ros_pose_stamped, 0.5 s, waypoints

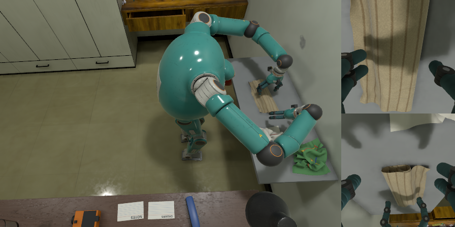R 453 -203 913, 0 47 -88, -100 0 0, 101, tips 0 -60 145, 12 58 147, -12 58 146. L 443 -3 882, 0 -1 -100, 99 10 0, 83, tips 0 51 146, 12 -49 147, -12 -49 147. Base. Camera -124 -741 1840, -3 53 -85, 100 -2 -5
right_pose: {position: {x: 0.4529, y: -0.2027, z: 0.9134}, orientation: {x: -0.686, y: 0.686, z: 0.173, w: 0.171}}
right_gripper: {position: 0.1005}
right_thumb: {thumb_x: 0.0000, thumb_y: -0.0596, thumb_z: 0.1453}
right_index: {index_x: 0.0115, index_y: 0.0583, index_z: 0.1465}
right_middle: {middle_x: -0.0115, middle_y: 0.0578, middle_z: 0.1463}
left_pose: {position: {x: 0.4431, y: -0.0033, z: 0.8818}, orientation: {x: 0.670, y: 0.742, z: -0.003, w: 0.002}}
left_gripper: {position: 0.0828}
left_thumb: {thumb_x: 0.0000, thumb_y: 0.0507, thumb_z: 0.1455}
left_index: {index_x: 0.0115, index_y: -0.0493, index_z: 0.1469}
left_middle: {middle_x: -0.0115, middle_y: -0.0491, middle_z: 0.1470}
base: {forward: 0.0000, left: 0.0000, turn_left: 0.000}

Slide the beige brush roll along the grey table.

right_pose: {position: {x: 0.4595, y: -0.2096, z: 0.9101}, orientation: {x: -0.683, y: 0.684, z: 0.183, w: 0.180}}
right_gripper: {position: 0.1002}
right_thumb: {thumb_x: 0.0000, thumb_y: -0.0591, thumb_z: 0.1449}
right_index: {index_x: 0.0115, index_y: 0.0584, index_z: 0.1461}
right_middle: {middle_x: -0.0115, middle_y: 0.0582, middle_z: 0.1463}
left_pose: {position: {x: 0.4434, y: -0.0035, z: 0.8505}, orientation: {x: 0.671, y: 0.742, z: -0.003, w: 0.004}}
left_gripper: {position: 0.0834}
left_thumb: {thumb_x: 0.0000, thumb_y: 0.0510, thumb_z: 0.1455}
left_index: {index_x: 0.0115, index_y: -0.0500, index_z: 0.1467}
left_middle: {middle_x: -0.0115, middle_y: -0.0494, middle_z: 0.1470}
